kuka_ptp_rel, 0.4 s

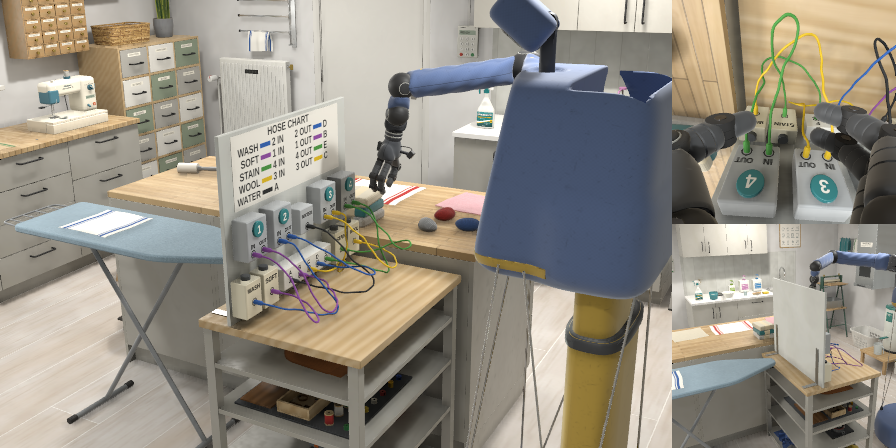R joints 100 64 -104 108 -76 -5 41, 752 -462 334, 20 0 -98, -4 100 -1, 59, tips 0 -41 167, 15 40 169, -15 40 169. Torso joints 887. Base. Camera -577 1976 1134, 50 -80 -32, -85 -52 -2

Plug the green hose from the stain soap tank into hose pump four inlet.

PTP_REL {A1 2.63, A2 6.86, A3 0.37, A4 14.42, A5 -1.25, A6 -3.53, A7 7.36}
GRIP(60.2)
